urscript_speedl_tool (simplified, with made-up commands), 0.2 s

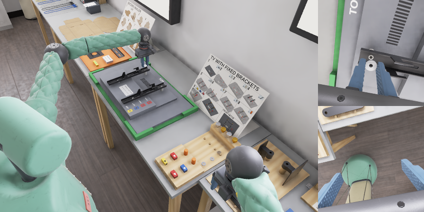R 210 729 335, 0 100 0, 54 0 -84, 110. L -90 908 1331, 0 100 0, -84 0 -55, 21. Camera 1019, 0 69 72, 100 0 0

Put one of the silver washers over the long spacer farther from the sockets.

right: speedl(in_tool([0.000, 0.000, 0.000, 0.00, 0.00, 0.00]), a=5)
right: rq_move(0)
left: speedl(in_tool([-0.006, -0.001, 0.075, 0.00, 0.00, 0.00]), a=5)
left: rq_move(217)
